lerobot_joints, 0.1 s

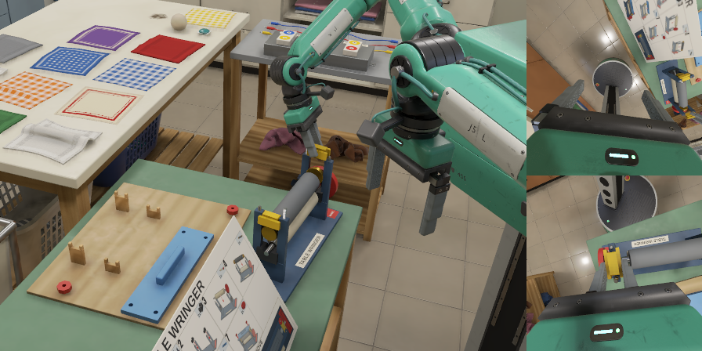R joints 64 118 -98 128 -76 70 -124, 176 -495 217, -24 35 -91, 82 57 0, 27. L joints 109 29 -82 118 112 -97 92, 420 57 492, 0 0 -100, 0 -100 0, 110. Torso joints 733. Base. Camera 952 572 999, -42 -72 -55, -87 48 4
{"right_j1.pos": 63.7, "right_j2.pos": 118.1, "right_j3.pos": -98.1, "right_j4.pos": 128.3, "right_j5.pos": -76.0, "right_j6.pos": 69.8, "right_j7.pos": -123.5, "right_grip.pos": 24, "left_j1.pos": 108.7, "left_j2.pos": 28.8, "left_j3.pos": -82.3, "left_j4.pos": 118.1, "left_j5.pos": 112.5, "left_j6.pos": -96.6, "left_j7.pos": 91.7, "left_grip.pos": 100, "t1.pos": 733.3, "forward.pos": 0.0, "left.pos": 0.0, "turn_left.pos": 0.0}

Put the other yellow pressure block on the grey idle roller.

{"right_j1.pos": 63.4, "right_j2.pos": 117.7, "right_j3.pos": -98.8, "right_j4.pos": 128.1, "right_j5.pos": -76.5, "right_j6.pos": 69.0, "right_j7.pos": -123.5, "right_grip.pos": 0, "left_j1.pos": 108.7, "left_j2.pos": 28.8, "left_j3.pos": -82.3, "left_j4.pos": 118.1, "left_j5.pos": 112.5, "left_j6.pos": -96.6, "left_j7.pos": 91.7, "left_grip.pos": 100, "t1.pos": 733.3, "forward.pos": 0.0, "left.pos": 0.0, "turn_left.pos": 0.0}
